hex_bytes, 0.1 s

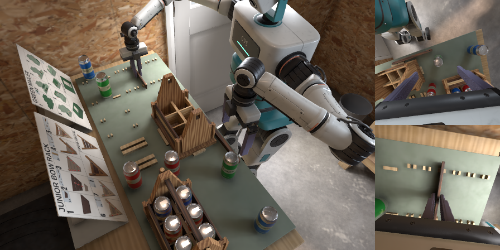R -263 933 1096, 0 100 0, 87 0 49, 16. L 154 691 513, 0 100 0, 32 0 -95, 128. Base. Camera 967, 0 78 62, 100 0 0

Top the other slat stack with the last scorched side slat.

800800800800800800FFF800800800800800800000800800800
